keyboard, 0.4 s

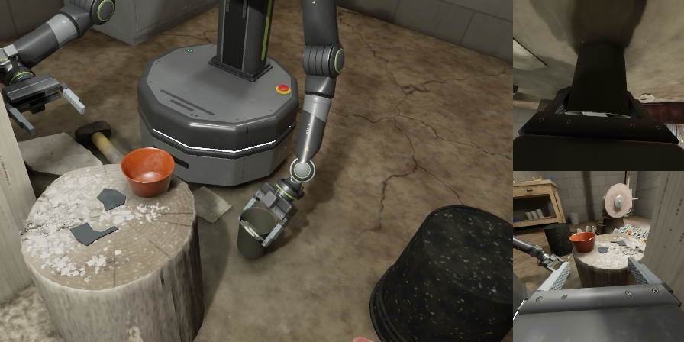R -379 606 788, 74 17 -65, -66 0 -75, 110. L 94 906 761, -54 72 -43, 62 0 -78, 95. Camera 989, 7 67 74, 99 -11 0

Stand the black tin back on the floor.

L> f11 s1 x6
